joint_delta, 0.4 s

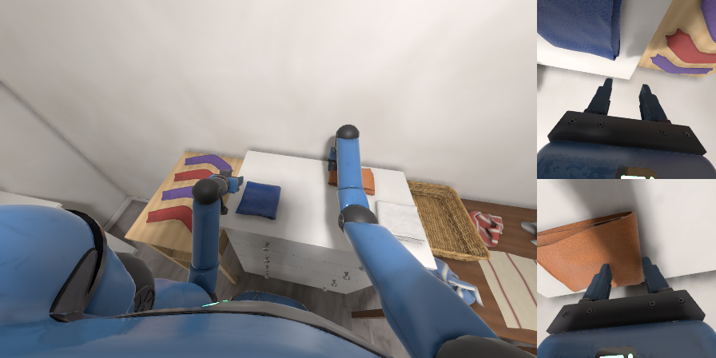R joints -5 47 61 -8 -99 12, 718 -190 429, 16 -13 -98, 16 98 -11, 55. L joints 5 -2 139 3 -89 -3, 512 238 500, 75 0 -67, -1 100 0, 48. Torso joints 703. Base. Head 11 52. Camera 104 15 1059, 61 12 -78, 20 -98 0

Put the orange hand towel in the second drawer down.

R502496483505516502500 B500500500
